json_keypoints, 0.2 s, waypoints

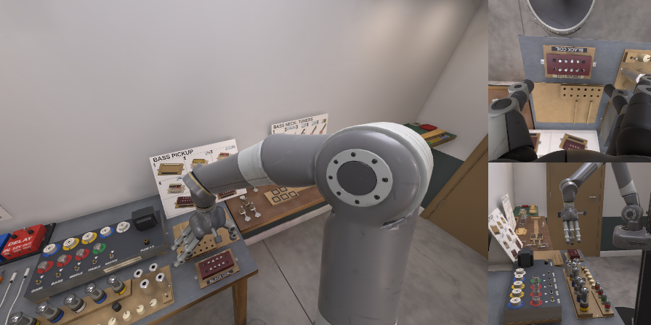R 410 248 124, -5 0 -100, -37 93 2, 135, tips 0 -80 176, 30 123 159, 0 78 178, -30 123 159. Base. Camera 28 152 745, 81 -4 -58, -5 -100 0
{"arm": {"points": [415.1, 247.2, 244.2, 438.5, 176.0, 122.7, 380.7, 319.4, 125.9], "thumb": [0.0, -80.2, 176.2], "index": [30.3, 122.9, 158.6], "middle": [0.0, 77.7, 178.1], "ring": [-30.3, 122.9, 158.6]}, "base": [0.0, 0.0, 0.000]}

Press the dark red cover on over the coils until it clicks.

{"done": true}
